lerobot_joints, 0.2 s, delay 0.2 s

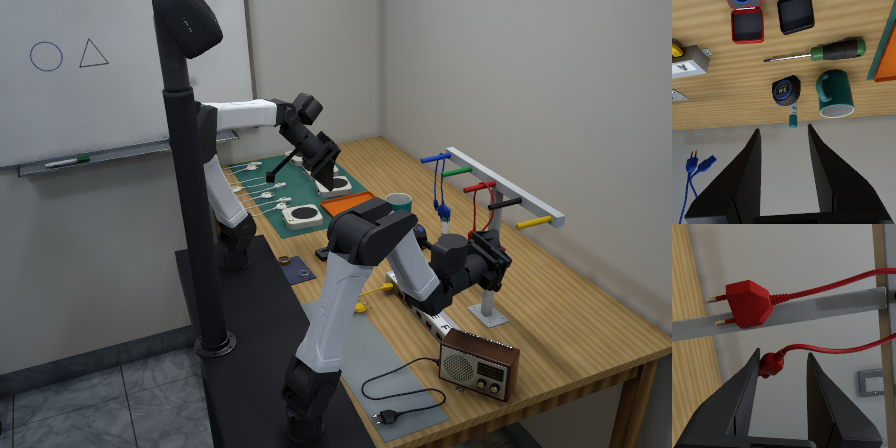R joints 21 26 127 -63 91 105, 557 -71 1018, 94 34 0, 9 -25 97, 42. L joints -26 -21 123 43 67 -22, 335 377 1001, 65 -11 -75, 9 99 -7, 42. Camera -144 -1137 1729, 28 84 -47, 94 -33 -3
{"right_j1.pos": 20.7, "right_j2.pos": 25.8, "right_j3.pos": 126.9, "right_j4.pos": -62.7, "right_j5.pos": 91.0, "right_j6.pos": 105.2, "right_grip.pos": 56, "left_j1.pos": -25.7, "left_j2.pos": -21.4, "left_j3.pos": 122.5, "left_j4.pos": 43.3, "left_j5.pos": 67.3, "left_j6.pos": -22.2, "left_grip.pos": 56}

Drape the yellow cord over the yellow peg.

{"right_j1.pos": 20.7, "right_j2.pos": 25.8, "right_j3.pos": 128.3, "right_j4.pos": -63.5, "right_j5.pos": 91.0, "right_j6.pos": 105.2, "right_grip.pos": 56, "left_j1.pos": -25.7, "left_j2.pos": -21.4, "left_j3.pos": 122.5, "left_j4.pos": 43.3, "left_j5.pos": 67.3, "left_j6.pos": -22.2, "left_grip.pos": 56}
